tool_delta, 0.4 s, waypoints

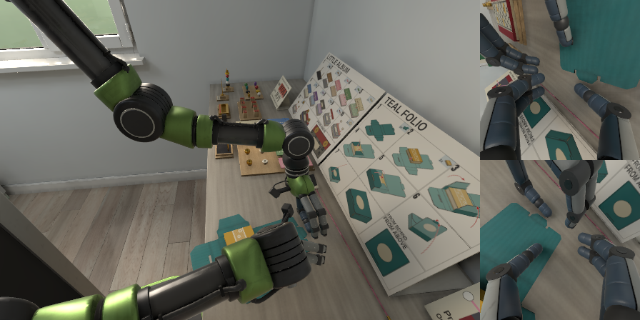R 135 514 292, 62 71 34, 74 -40 -53, 54, tips 0 -36 145, 12 36 147, -12 35 147. L 170 511 342, 24 66 -71, -8 74 67, 45, tips 0 31 144, 12 -31 146, -12 -31 146. Base. Camera 1346, -2 63 77, 100 3 0

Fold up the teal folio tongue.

R498500503499499500503t500497501i500500500m500500500 L504501502500500500507t500507502i500500500m500500500 B500500500
